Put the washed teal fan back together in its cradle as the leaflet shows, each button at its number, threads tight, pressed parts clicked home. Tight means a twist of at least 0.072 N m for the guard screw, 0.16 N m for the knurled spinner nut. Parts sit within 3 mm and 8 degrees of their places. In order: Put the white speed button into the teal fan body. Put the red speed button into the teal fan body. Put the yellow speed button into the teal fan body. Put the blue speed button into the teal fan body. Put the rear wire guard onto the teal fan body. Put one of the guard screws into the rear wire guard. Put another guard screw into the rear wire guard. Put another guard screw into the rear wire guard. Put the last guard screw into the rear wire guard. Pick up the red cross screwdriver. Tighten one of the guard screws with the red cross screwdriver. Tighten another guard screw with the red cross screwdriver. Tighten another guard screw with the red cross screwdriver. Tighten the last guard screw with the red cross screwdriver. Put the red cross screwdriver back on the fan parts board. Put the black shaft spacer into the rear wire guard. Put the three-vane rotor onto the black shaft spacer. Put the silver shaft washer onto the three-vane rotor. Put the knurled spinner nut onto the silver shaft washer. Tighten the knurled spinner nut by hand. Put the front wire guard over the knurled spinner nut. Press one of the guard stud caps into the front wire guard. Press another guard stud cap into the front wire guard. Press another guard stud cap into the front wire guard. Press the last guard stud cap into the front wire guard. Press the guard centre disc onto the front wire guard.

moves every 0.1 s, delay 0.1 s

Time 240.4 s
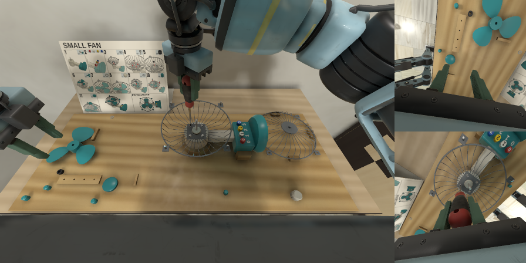C555 R496569330501600501567500425032e565526299 L413575294500600500502500600046e358543245 E500555

R501503499499560500500
R501503499499560500500
R500503499499560500500
R500503499499560499500
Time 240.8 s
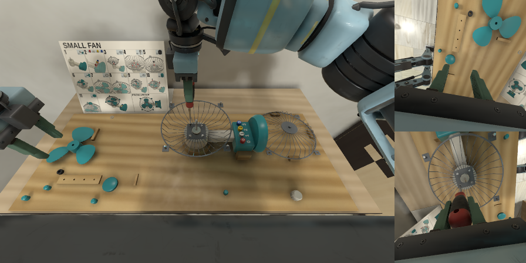C555 R497569330501600500486500401032e566526299 L413575294500600500502500600046e358543245 E500555

R500500500500500500500
hold
hold
hold
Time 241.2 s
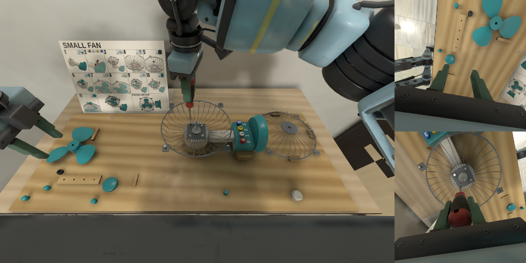C555 R497569330501600500475500403032e566525299 L413575294500600500502500600046e358543245 E500555

hold
R500500500500501500500
R500501500500510500500
R500502500500519500500
R500502500500523500500
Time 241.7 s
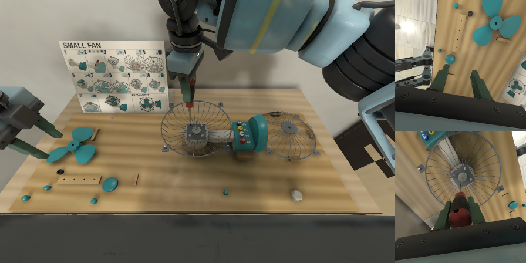C555 R497569330501600500466500406032e566525299 L413575294500600500502500600046e358542245 E500555

R500502500499522500500
R500502500499514500500
R500502500500506499500
hold
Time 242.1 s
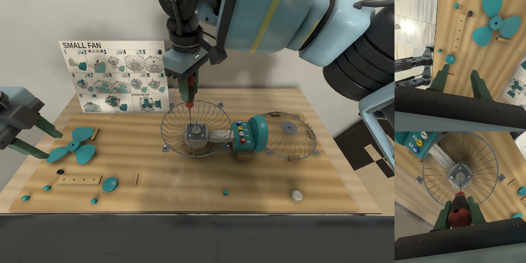C555 R497569330500600499445500416032e566525299 L413575294500600500502500600046e358542245 E500555

hold
R501495501
R500489501500497500500
R500487500500478500500
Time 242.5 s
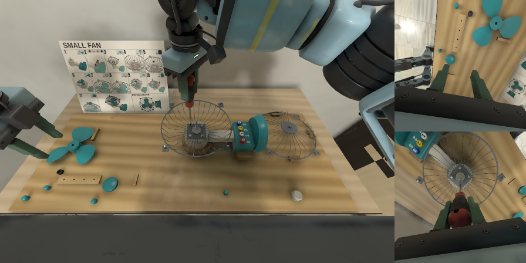C555 R497567330501600500444500417032e565525299 L413575294500600500502500600046e358542245 E500555

R500491500500457500500
R503495501500447500500
R507499501500446500500
R509500501500446500500
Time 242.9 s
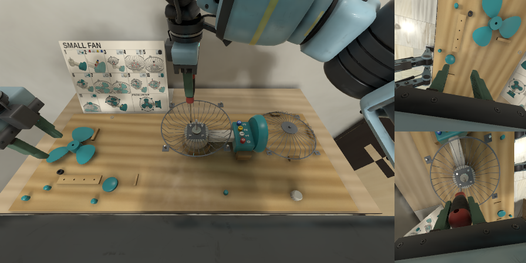C555 R497564330501600500503500400032e565524299 L413575294500600500502500600046e358542245 E500555

R509500501500446500500
R508500501500446500500
R507500501501445500500
R508499501501445500500e509494498
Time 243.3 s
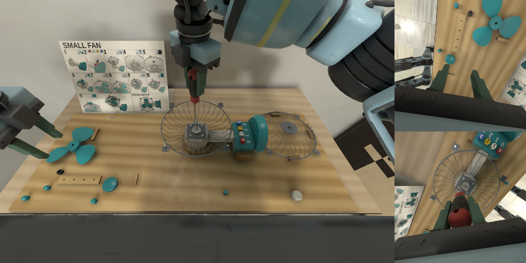C555 R501564330501600500574500433032e568526299 L413575294500600500502500600046e358543245 E500555

R508500500500445500500e510488497
R508499500500445500500
R508500500500445500500
R507500500500446500500
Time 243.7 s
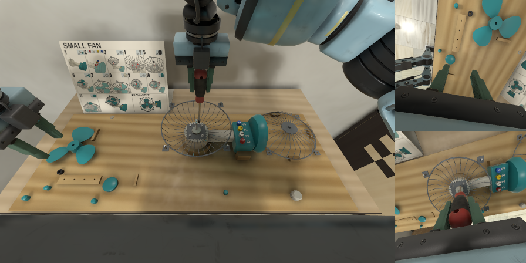C555 R504564330500600501600500498032e572524298 L413575294500600500502500600046e358543245 E500555

R507500500501449500500
R505500500501468500500
R502500499500488499500
hold
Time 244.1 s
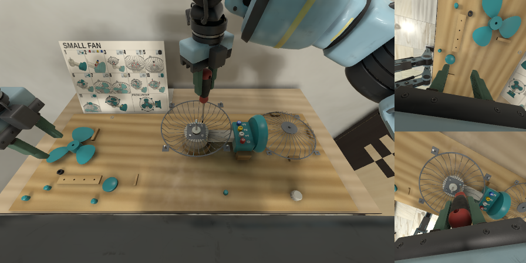C555 R507565330499600501579500562032e575526298 L413575294500600500502500600046e357543245 E500555

R499499500500500500500
hold
hold
R500503500
R500506500
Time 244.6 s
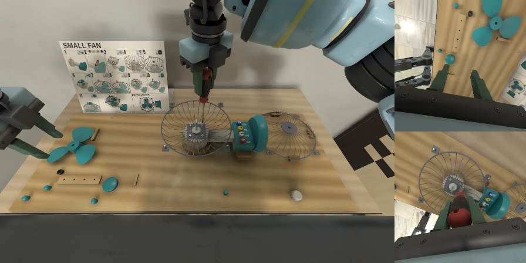C555 R507564330500600501578500562032e575526298 L413575294500600500502500600046e358543245 E500555

R500507499
R500505500
R500505500
R500505500
